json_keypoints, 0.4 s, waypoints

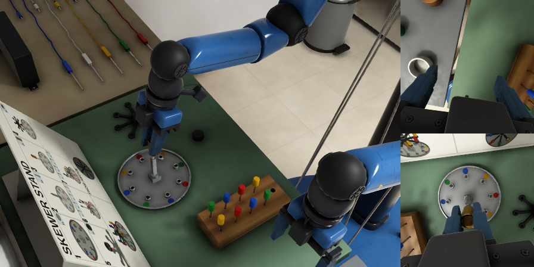R 648 -213 134, 24 0 -97, 0 -100 0, 21. L 563 160 131, 17 0 -99, 0 -100 0, 94. Base. Camera 970 361 954, -40 -50 -77, -80 59 3
{"right": {"points": [618.5, -213.2, 250.8, 647.5, -192.8, 134.4, 647.5, -233.5, 134.4]}, "left": {"points": [542.8, 159.9, 249.1, 563.2, 103.2, 130.8, 563.2, 217.2, 131.0]}, "base": [0.0, 0.0, 0.000]}

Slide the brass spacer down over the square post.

{"right": {"points": [621.2, -214.1, 238.1, 650.9, -203.1, 121.9, 651.1, -223.1, 121.8]}, "left": {"points": [542.5, 160.1, 249.3, 563.0, 103.3, 131.0, 563.0, 217.3, 131.1]}, "base": [0.2, 0.0, 0.000]}
